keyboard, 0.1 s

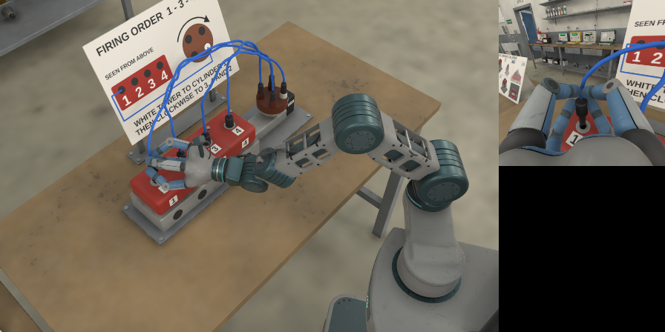R -257 997 816, -97 7 23, 21 72 66, 19, tips 0 -14 154, 11 0 153, 0 24 158, -26 0 159. Base. Camera 1214, -2 78 62, 100 2 0

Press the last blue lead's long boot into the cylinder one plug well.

> x15
